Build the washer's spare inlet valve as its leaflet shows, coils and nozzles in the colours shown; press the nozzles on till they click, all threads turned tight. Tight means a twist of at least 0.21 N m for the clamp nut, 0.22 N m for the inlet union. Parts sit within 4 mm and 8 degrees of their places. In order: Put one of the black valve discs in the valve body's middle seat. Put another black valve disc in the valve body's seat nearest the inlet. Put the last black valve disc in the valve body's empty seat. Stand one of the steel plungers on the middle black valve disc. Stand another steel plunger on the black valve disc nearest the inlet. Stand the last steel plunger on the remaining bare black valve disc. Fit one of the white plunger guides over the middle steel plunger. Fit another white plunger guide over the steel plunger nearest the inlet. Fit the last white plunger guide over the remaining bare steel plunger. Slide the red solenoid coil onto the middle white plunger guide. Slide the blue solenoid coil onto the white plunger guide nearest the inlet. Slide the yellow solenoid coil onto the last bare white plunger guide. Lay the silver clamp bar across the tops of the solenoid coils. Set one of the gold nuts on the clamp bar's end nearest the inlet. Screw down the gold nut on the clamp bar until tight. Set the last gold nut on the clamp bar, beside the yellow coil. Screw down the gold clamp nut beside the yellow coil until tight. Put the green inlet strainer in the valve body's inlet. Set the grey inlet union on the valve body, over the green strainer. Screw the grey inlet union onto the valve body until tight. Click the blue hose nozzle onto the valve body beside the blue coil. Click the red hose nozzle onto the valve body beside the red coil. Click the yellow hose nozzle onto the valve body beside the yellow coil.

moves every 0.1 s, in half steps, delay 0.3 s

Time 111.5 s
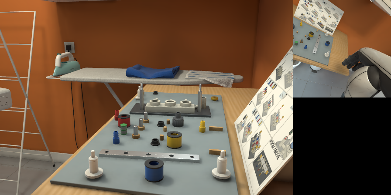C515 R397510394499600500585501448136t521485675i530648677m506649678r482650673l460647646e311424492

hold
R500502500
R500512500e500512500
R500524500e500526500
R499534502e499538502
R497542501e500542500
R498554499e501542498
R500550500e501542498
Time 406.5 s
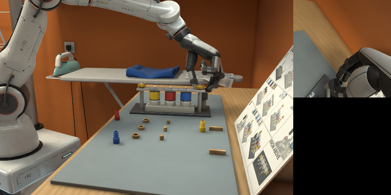C515 R551555490500598478600501504023t521545677i533588678m509588677r486557594l470556584e420473470

R497498497503458499500
R497496497503476499500
hold
hold
R498516499
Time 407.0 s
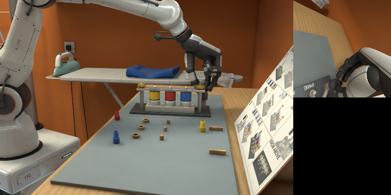C515 R551554490510598481586501551023t521544677i533589678m509588677r486557594l470556584e418472465

R496530498500504500500
R498526499500520500500
R497512501500536500500i500499500
R498508499500546500500t502503499
R500506500500550500500i500497499
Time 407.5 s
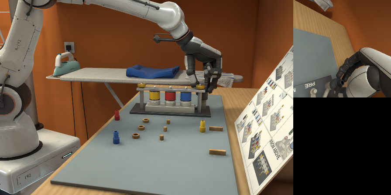C515 R551557490510598482586500551026t521542677i533590678m509588677r486557594l470556584e418472465

R500506500500552500500t504504499m500500501
R500506500497556501500i500496499
R502504501497560501500
R502504501497564501500t505505500i499495499
R501504498497564501500m500499500
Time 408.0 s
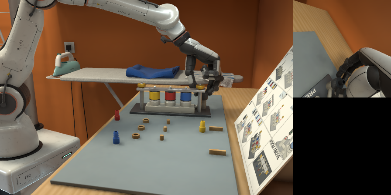C515 R551558490502598481599500512027t519542677i534591678m509589678r486557594l470556584e419473469

R501504498497564501500t505506500
R500504500497566501500t505507499i499495499
R501506498497566501500t505507499i499494499
R501504498497564501500m500499499
R501494498497546503500t506508498i498493498
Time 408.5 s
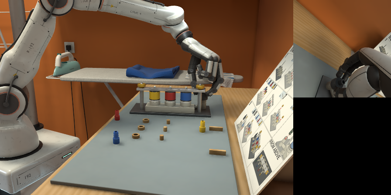C515 R552558490491598483589501455027t520542677i534591678m509589678r486557594l470556584e429479476

R500478500
R497474501499484502500
R496484500500456500500t503507498i499494498
R494496499498440499500t498499500i501501500
R495498502499436497500t496496501i501504501
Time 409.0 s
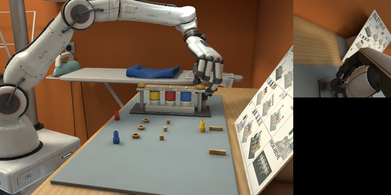C515 R552556490483598488560500420024t523544677i533589678m509588678r486557594l470556584e442489483

R493496501502436496500t495494501
R494496499503434497500t497496501i500503501
R494496499503436497500
R494498499503436497500
R494498499503438499500
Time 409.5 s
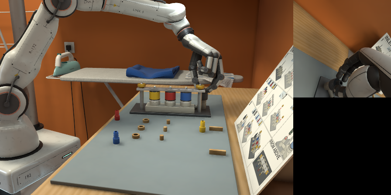C515 R552555490491598480592501461021t523546676i533587678m509588678r486557594l470556584e428478476

R495496497503442499500
R495496497503448497500
R495496496503450497500
R495498496503452499500
R499508497503466499500
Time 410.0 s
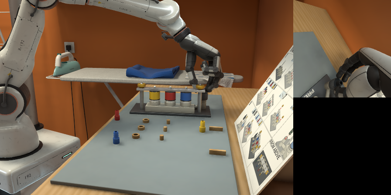C515 R551555490502598478598502519023t521544677i533588678m509588678r486557594l470556584e419472468

R498524499503484499500
R498526499504508500500
R498516499502532501500
R498508499502544501500t502503500i500499500
R500504500500548500500t502504499
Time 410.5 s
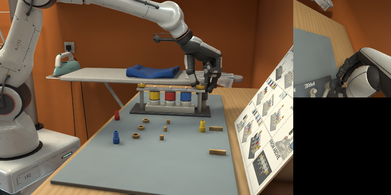C515 R551557490511598481586500551026t520542677i533590678m509588678r486557594l470556584e418472465

R500504500500550500500t503505499i500498499
R500504500497554501500t503505499i500497499
R500502500497560501500t503506499i500497499
R503502499498564499500t503507499
R503502499498566499500t503507499i500496500
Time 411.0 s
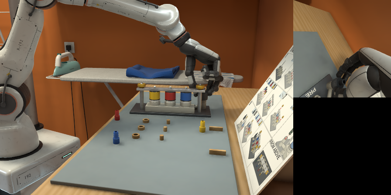C515 R551558490503598481599500516028t520541677i534590678m509589678r486557594l470556584e419473468

R503502499497566501500
R501502498497566501500t504508498i499496499m500499500
R501502498497564501500t504509498
R501502498497564503500i498496498
R501496498498554504500t503510498i499495498
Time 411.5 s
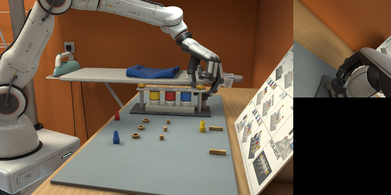C515 R552558490492598483591500458027t520541677i535590679m509589678r486557594l470556584e428478476

R501480498499530502500i499494499
R498470499497500501500
R498476499498466499500t503510498
R496492500500444500500t500502499
R494496499500436500500t499498500i500503500
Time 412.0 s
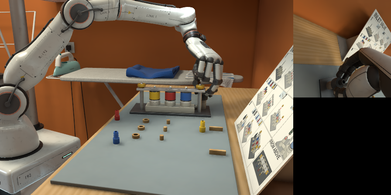C515 R552557490484598488561501421026t521542677i534590678m509589678r486557594l470556584e441489483

R494496499501436498500t498497501
R494498499502436496500t498496501i501504501
R493496501502436496500
R494496499503436497500t499497500
R494496499503438497500
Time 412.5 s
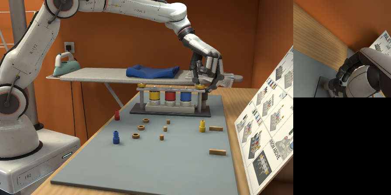C515 R552555490489597480590501457018t523548676i533587677m509588678r486557594l470556584e429479476

R495498497503442497500
R495498497503446497500
R496498498503448499500
R496496498504452500500
R497496497504458500500
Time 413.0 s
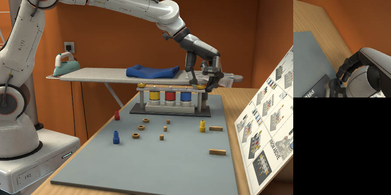C515 R551555490502598478599501515024t522544676i534589678m509588678r486557594l470556584e419473469

R497496497503478499500
R498498499503494499500
hold
hold
R498514499
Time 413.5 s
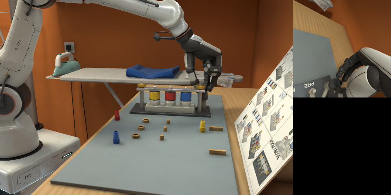C515 R551555490511598481586501551024t522544676i534589678m509588678r486557594l470556584e418472465

R499528497500504500500
R498522499500520500500
R500514500500536500500t500502500
R500508500500546500500t501504500i499498499
R500504500500550500500t501505500
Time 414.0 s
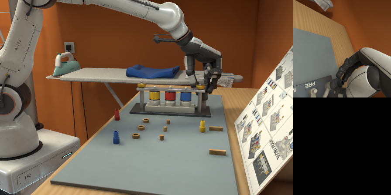C515 R551557490511598482586500551025t521542676i534589678m509588678r486557594l470556584e418472465

R500504500500552500500t502506500
R501504498497556501500
R501502498497562501500t503507499i499497499
R501504498497564501500i499496500
R501504498497566501500t503508498i499495499
